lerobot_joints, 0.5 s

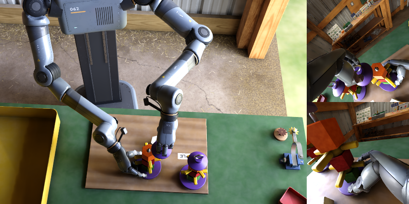R joints 38 9 -56 59 14 -20 96, 663 125 40, 7 78 -62, 99 -15 -8, 50, tips 17 1 124, 28 92 125, 6 44 75, -13 40 66. L joints 50 55 -43 99 53 -67 35, 678 196 253, 1 -1 -100, -97 23 -1, 24, tips 17 -28 123, 26 -69 125, 6 -68 124, -14 -42 57. Torso joints 782. Camera 1337 1 1750, -49 11 -86, 17 99 3
{"right_j1.pos": 38.3, "right_j2.pos": 8.9, "right_j3.pos": -55.5, "right_j4.pos": 58.7, "right_j5.pos": 14.3, "right_j6.pos": -20.4, "right_j7.pos": 95.7, "right_grip.pos": 52, "right_thumb_x.pos": 17.0, "right_thumb_y.pos": 1.0, "right_thumb_z.pos": 123.7, "right_index_x.pos": 27.7, "right_index_y.pos": 92.0, "right_index_z.pos": 124.9, "right_middle_x.pos": 5.6, "right_middle_y.pos": 43.7, "right_middle_z.pos": 74.6, "right_ring_x.pos": -13.1, "right_ring_y.pos": 40.3, "right_ring_z.pos": 66.5, "left_j1.pos": 49.7, "left_j2.pos": 55.3, "left_j3.pos": -43.1, "left_j4.pos": 99.0, "left_j5.pos": 53.0, "left_j6.pos": -67.3, "left_j7.pos": 34.8, "left_grip.pos": 25, "left_thumb_x.pos": 16.8, "left_thumb_y.pos": -27.8, "left_thumb_z.pos": 122.9, "left_index_x.pos": 25.5, "left_index_y.pos": -69.0, "left_index_z.pos": 124.5, "left_middle_x.pos": 5.6, "left_middle_y.pos": -68.4, "left_middle_z.pos": 124.0, "left_ring_x.pos": -13.5, "left_ring_y.pos": -42.4, "left_ring_z.pos": 56.9, "t1.pos": 782.4}

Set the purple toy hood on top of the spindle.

{"right_j1.pos": 39.2, "right_j2.pos": 6.6, "right_j3.pos": -55.7, "right_j4.pos": 53.8, "right_j5.pos": 14.8, "right_j6.pos": -18.1, "right_j7.pos": 95.0, "right_grip.pos": 53, "right_thumb_x.pos": 16.0, "right_thumb_y.pos": 0.5, "right_thumb_z.pos": 123.6, "right_index_x.pos": 28.1, "right_index_y.pos": 92.1, "right_index_z.pos": 124.9, "right_middle_x.pos": 5.6, "right_middle_y.pos": 43.7, "right_middle_z.pos": 74.7, "right_ring_x.pos": -13.1, "right_ring_y.pos": 40.3, "right_ring_z.pos": 66.6, "left_j1.pos": 49.9, "left_j2.pos": 55.0, "left_j3.pos": -43.1, "left_j4.pos": 98.1, "left_j5.pos": 53.5, "left_j6.pos": -67.0, "left_j7.pos": 34.3, "left_grip.pos": 10, "left_thumb_x.pos": 19.8, "left_thumb_y.pos": -40.8, "left_thumb_z.pos": 119.9, "left_index_x.pos": 24.5, "left_index_y.pos": -60.0, "left_index_z.pos": 122.5, "left_middle_x.pos": 5.6, "left_middle_y.pos": -62.7, "left_middle_z.pos": 122.0, "left_ring_x.pos": -13.4, "left_ring_y.pos": -42.4, "left_ring_z.pos": 56.8, "t1.pos": 782.1}
